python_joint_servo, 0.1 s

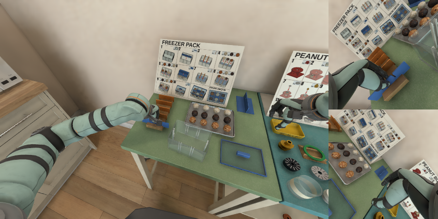R joints 102 94 -93 127 -130 66 -133, 479 -290 156, 0 0 -100, 100 0 0, 25, tips 13 13 105, 13 65 105, 5 37 62. L joints 51 48 -44 119 68 -104 91, 498 140 43, 0 0 -100, -99 12 0, 0, tips 13 -34 104, 20 -45 105, 4 -45 105. Torso joints 233. Base. Camera 149 16 498, 67 15 -72, 19 -98 -3
right.servo_j([1.772, 1.640, -1.628, 2.211, -2.276, 1.154, -2.320])
right.gripper.move(0.025)
right.move_thumb(0.013, 0.013, 0.105)
right.move_index(0.013, 0.065, 0.105)
right.move_middle(0.005, 0.037, 0.062)
left.servo_j([0.893, 0.837, -0.766, 2.073, 1.180, -1.814, 1.591])
left.gripper.move(0.000)
left.move_thumb(0.013, -0.034, 0.104)
left.move_index(0.020, -0.045, 0.105)
left.move_middle(0.004, -0.045, 0.105)
torso.move(0.233)
base.move(0.000, 0.000, 0.000)

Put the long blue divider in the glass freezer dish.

right.move_index(0.013, 0.066, 0.105)
left.servo_j([0.921, 0.851, -0.753, 2.086, 1.233, -1.841, 1.599])
left.move_thumb(0.019, -0.069, 0.081)
left.move_index(0.016, -0.028, 0.096)
left.move_middle(0.003, -0.027, 0.093)
